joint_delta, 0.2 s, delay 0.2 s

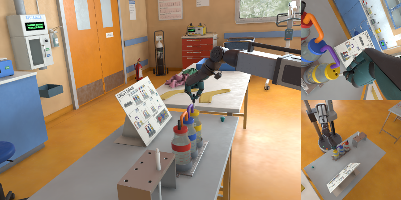R joints 15 97 136 15 -60 -50, 760 -143 1008, 13 -27 -95, 89 45 0, 3, tips 16 41 121, 21 58 121, 4 58 121, -8 32 79, -18 32 70. Torso joints 627. Base. Camera 228 927 1374, 57 -77 -30, -82 -58 -6

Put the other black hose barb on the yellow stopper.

R506496507520481502497t499508497i500497499m501495498r500500500l500500500 B500500500
